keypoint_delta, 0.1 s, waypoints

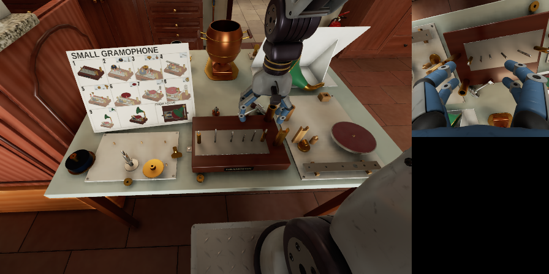R 166 375 373, 3 100 0, -99 3 11, 88, tips 18 -52 147, 18 52 147, -18 52 147, -18 -52 147. Base. Head -3 53. Camera 554, 0 79 61, 100 0 0

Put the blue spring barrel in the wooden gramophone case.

R422500491500499493503500508t500500500i500499500m500499500r500501500 B500499500
